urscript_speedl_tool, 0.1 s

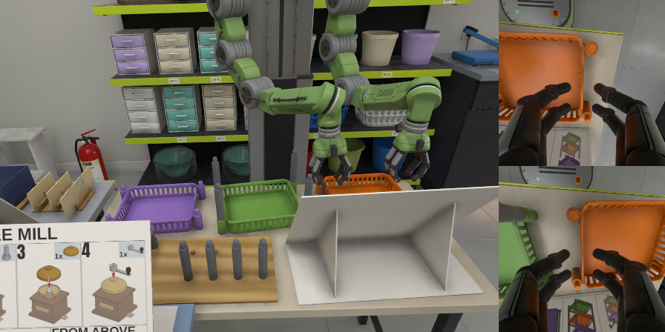R 231 522 821, 12 99 1, 99 -12 7, 34, tips 18 -25 147, 18 24 146, -18 25 146, -18 -25 147. L 458 521 836, 0 100 0, 100 0 7, 34, tips 18 25 147, 18 -25 147, -18 -25 147, -18 25 147. Base. Camera 613, -1 50 87, 100 3 0

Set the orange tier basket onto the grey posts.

speedl(in_tool([-0.001, 0.004, 0.054, 0.00, 0.00, 0.00]), a=5) # right
rq_move(187) # right
set_thumb([0.000, 0.000, 0.000]) # right
set_index([0.000, 0.000, 0.000]) # right
set_middle([0.000, 0.000, 0.000]) # right
set_ring([0.000, 0.000, 0.000]) # right
speedl(in_tool([-0.005, 0.003, 0.054, 0.00, 0.00, 0.00]), a=5) # left
rq_move(185) # left
set_thumb([0.000, 0.000, 0.000]) # left
set_index([0.000, 0.000, 0.000]) # left
set_middle([0.000, 0.000, 0.000]) # left
set_ring([0.000, 0.000, 0.000]) # left
set_base([0.000, 0.000, 0.00])
